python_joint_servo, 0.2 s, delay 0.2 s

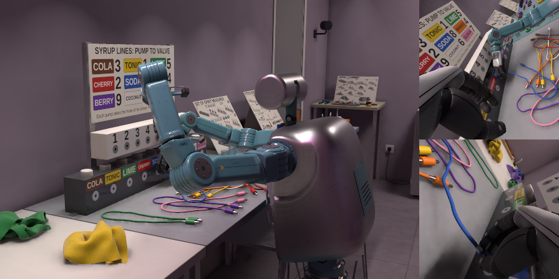R joints 94 15 -58 71 85 -71 -46, 648 3 62, 27 8 -96, -1 100 9, 9, tips 16 37 123, 23 61 125, 6 60 124. L joints 103 72 -25 93 119 -107 -13, 426 371 289, 9 -17 -98, -57 80 -19, 25, tips 15 -27 125, 24 -67 125, 6 -67 126. Torso joints 150. Base. Camera -351 1563 520, 45 -88 -18, -89 -46 0
right.servo_j([1.647, 0.261, -1.011, 1.236, 1.492, -1.246, -0.808])
right.gripper.move(0.009)
right.move_thumb(0.016, 0.037, 0.123)
right.move_index(0.023, 0.061, 0.125)
right.move_middle(0.006, 0.060, 0.124)
left.servo_j([1.791, 1.251, -0.438, 1.630, 2.073, -1.861, -0.235])
left.gripper.move(0.025)
left.move_thumb(0.015, -0.027, 0.125)
left.move_index(0.024, -0.067, 0.125)
left.move_middle(0.006, -0.067, 0.126)
torso.move(0.150)
base.move(0.000, 0.000, 0.000)

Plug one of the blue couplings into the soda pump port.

right.servo_j([1.646, 0.259, -1.008, 1.223, 1.497, -1.248, -0.825])
right.gripper.move(0.000)
right.move_thumb(0.018, 0.059, 0.113)
right.move_index(0.021, 0.049, 0.121)
right.move_middle(0.006, 0.049, 0.119)
left.servo_j([1.791, 1.250, -0.438, 1.629, 2.072, -1.860, -0.236])
left.gripper.move(0.024)
left.move_thumb(0.015, -0.027, 0.124)
